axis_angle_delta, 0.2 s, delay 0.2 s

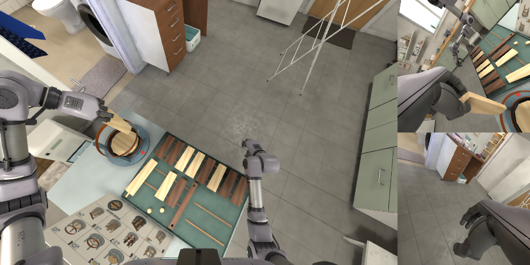R 412 -264 65, 0 1 -100, 100 4 0, 41, tips 15 19 124, 23 75 125, 5 75 125, -11 40 66, -27 38 59. L 467 355 379, 33 -6 -94, 27 96 4, 9, tips 15 -35 124, 22 -59 125, 5 -59 125, -12 -43 55, -28 -40 51. Base. Head 0 69. Camera 216 0 856, 36 0 -93, 0 -100 0

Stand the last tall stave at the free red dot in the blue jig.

right position: 0.0 0.0 0.0; rotation: -0.98 -0.10 -0.15 0.2; gripper: 4.1; thumb: 0.0 0.0 0.0; index: 0.0 0.0 0.0; middle: 0.0 -0.1 0.0; ring: 0.0 0.0 -0.1; little: 0.0 0.0 0.1
left position: -4.2 0.7 -3.8; rotation: 0.33 0.00 -0.95 12.5; gripper: 0.0; thumb: 0.2 -1.7 -0.6; index: -0.1 0.9 -0.3; middle: 0.0 0.8 -0.4; ring: 0.0 0.0 0.0; little: 0.0 0.0 0.0
base: 0.0 0.0 0.0
